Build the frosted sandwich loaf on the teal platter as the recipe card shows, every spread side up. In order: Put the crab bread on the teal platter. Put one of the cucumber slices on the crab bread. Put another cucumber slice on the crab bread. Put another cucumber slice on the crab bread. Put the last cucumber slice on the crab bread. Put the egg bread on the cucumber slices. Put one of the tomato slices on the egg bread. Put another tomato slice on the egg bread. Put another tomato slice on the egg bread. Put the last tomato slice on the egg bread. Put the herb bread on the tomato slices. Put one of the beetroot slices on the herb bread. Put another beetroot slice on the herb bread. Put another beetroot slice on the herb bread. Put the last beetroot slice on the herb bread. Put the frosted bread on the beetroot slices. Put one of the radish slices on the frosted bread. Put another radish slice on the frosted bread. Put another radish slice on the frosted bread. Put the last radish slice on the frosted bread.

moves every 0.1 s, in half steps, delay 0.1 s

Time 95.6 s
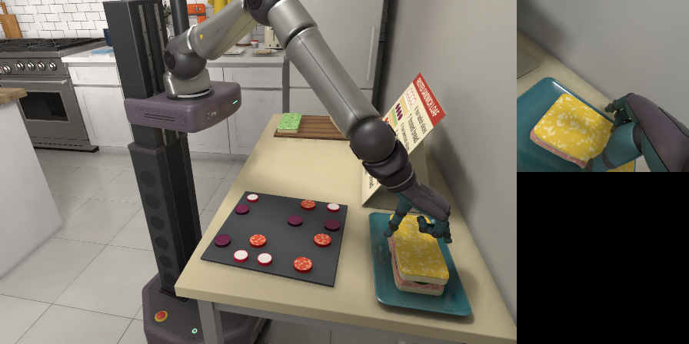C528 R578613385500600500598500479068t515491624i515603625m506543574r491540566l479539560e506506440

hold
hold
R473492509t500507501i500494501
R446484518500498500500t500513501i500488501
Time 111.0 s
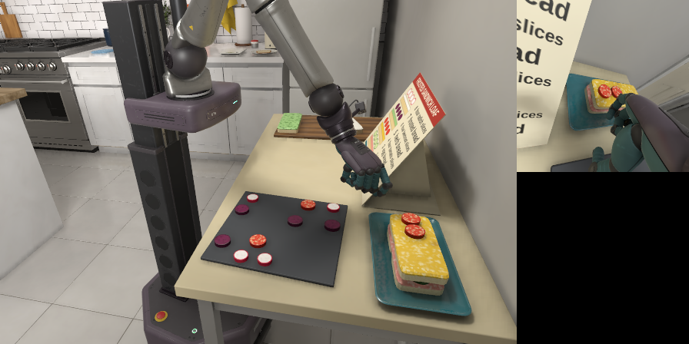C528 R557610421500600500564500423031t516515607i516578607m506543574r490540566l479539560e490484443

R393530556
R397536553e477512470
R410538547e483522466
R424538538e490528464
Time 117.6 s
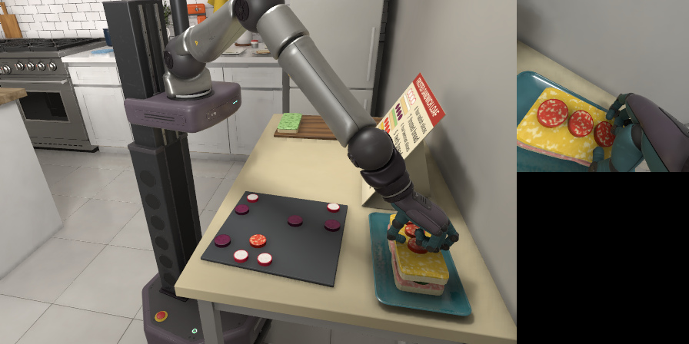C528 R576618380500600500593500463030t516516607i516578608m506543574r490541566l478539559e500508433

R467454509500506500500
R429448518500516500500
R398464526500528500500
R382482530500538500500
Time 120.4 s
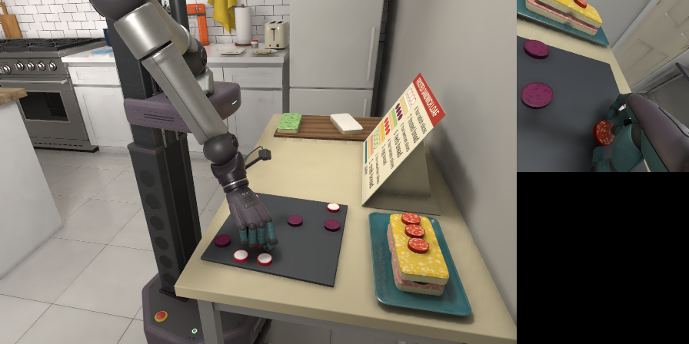C528 R496630401500600500557500418030t516516607i516578608m506543574r490541566l478539559e439499418

R499500502
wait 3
Rt501505499i501495500
hold
Rt501505500i501495500
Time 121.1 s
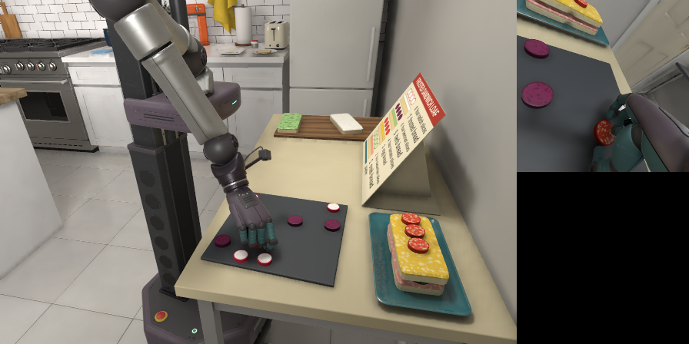C528 R496630401500600500557500418027t516518607i516576608m506543574r490541566l478539559e439500417

Rt500499500i500499500
Rt500501500i500499500m500500498r500500498l501500499
Rt500499500m500500501r500499500l501500500
Rt500501500i500498500m500500499r500500499l500500499
Rm500500498r500500498l500500498
Ri500498500m500500497
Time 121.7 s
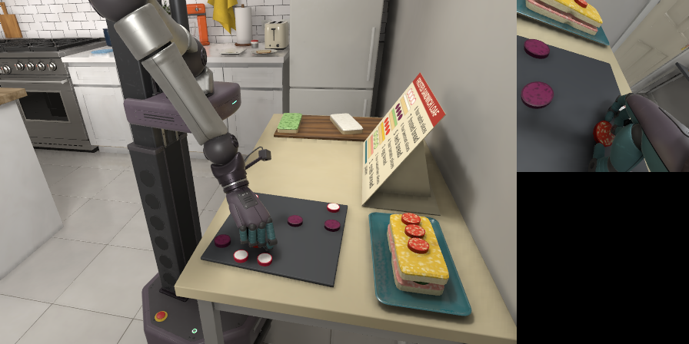C528 R496630401500600500557500418023t516520606i517572608m506543574r490540565l479539559e439500417

Rt500502499i500497499m500500497r500500498
Rr500501498l500501499
Rt500502500
Ri500498500
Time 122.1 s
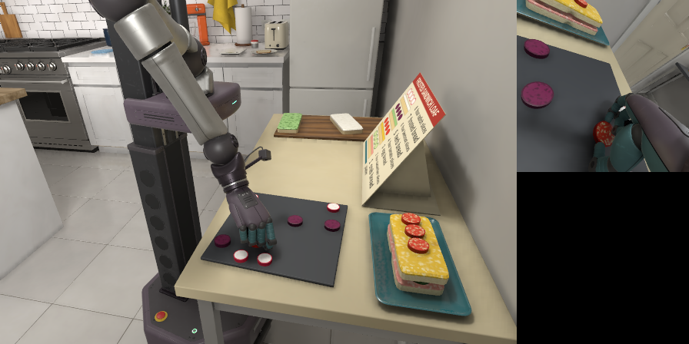C528 R496630401500600500557500418021t516521606i517571607m506544570r490541562l479540557e439500417

hold
R502486501
R502464501
R520442493500496500500r500499501
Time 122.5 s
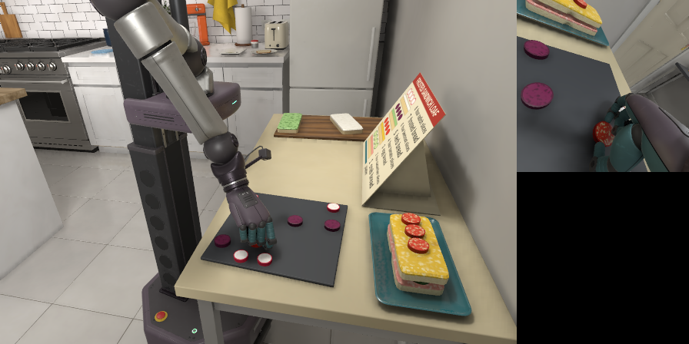C528 R496629401500600500557500418020t516522607i517570608m506544570r490541562l478540556e439499418

R548430482500492500500m500500501l501499501
R580432470500486500500
R602444462500480500500m500500502r500500501e576458531
R612456457500476500500l500500501e580478521
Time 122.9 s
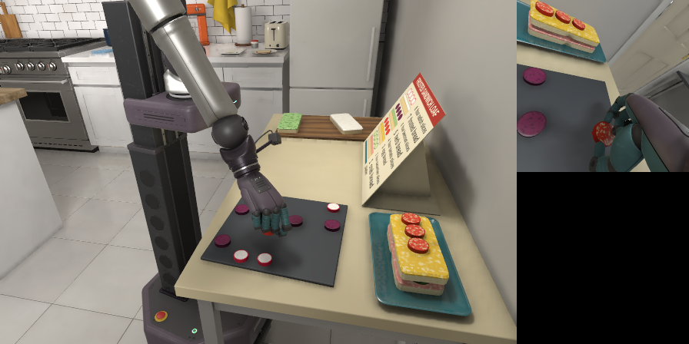C528 R506618397500600500562500422020t516522607i517570608m506543571r490540563l479539557e446488424

R616466454500472500500r500500501
R618470455500472500500m500500501l500500501
R618472455498470499500r500500501
R618474455498470499500
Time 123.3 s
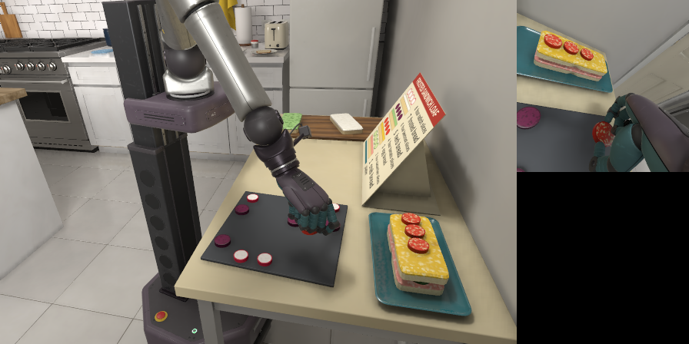C528 R527612388499600501575501433020t516522607i517570608m506543572r490540564l479539558e461486428

R616476454498470499500
R618482453500470500500
R620488453501470498500
R618498455501474498500
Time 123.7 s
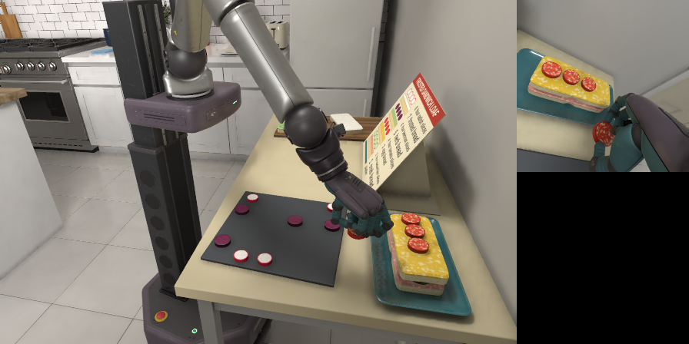C528 R549608379499600500586501449020t516522607i517570608m506543572r490540564l479539558e476490429

R613506455499478497500
R600518461498484499500
R580532468498488499500
R553540479
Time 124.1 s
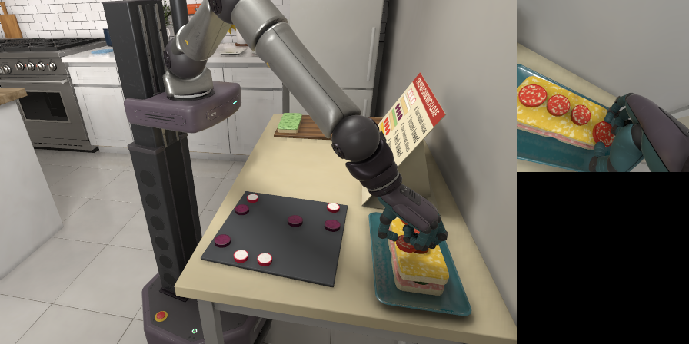C528 R569610371499600501592501461020t516522607i517570608m506543572r490540564l479539558e489503427

R525540490
R508530497
R500516500
hold
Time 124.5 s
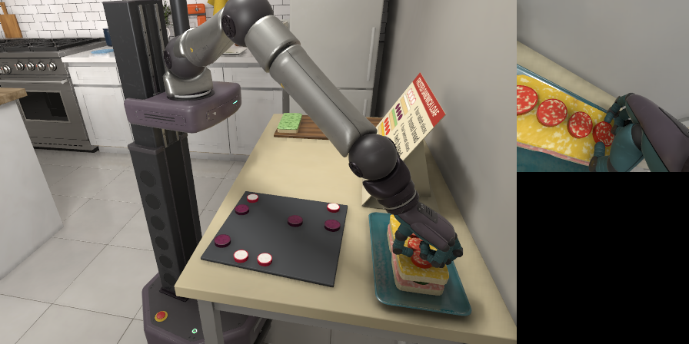C528 R574617369499600500593501463020t516522607i517570608m506543572r490540564l479539558e495514426

hold
hold
R497500501t500499500i500499500m500500501r500500501l500500501
Rt500497500i500503500
Rt499494500i499507500m500500501l500500501
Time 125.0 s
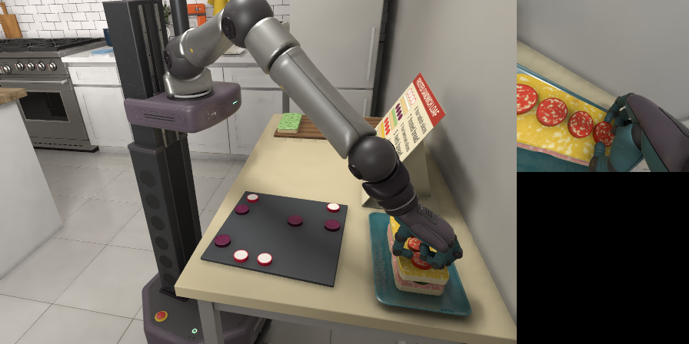C528 R574618369500600500593500463020t516522607i517570608m506543573r490540565l479539558e495514426

Ri499508500m500500501r500500501
R499494502i499505500
R499486502
R499470502
